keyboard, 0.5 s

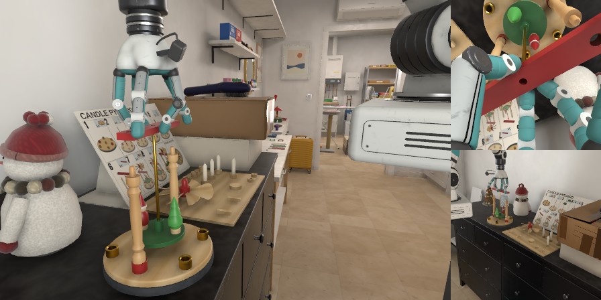R -131 68 493, 0 100 0, -97 0 23, 26, tips 0 -22 146, 102 -33 137, 11 17 146, -11 17 146, -96 -31 142. Base. Camera 1291, 0 22 98, 100 0 0

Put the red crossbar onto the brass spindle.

> d1 f13 x15
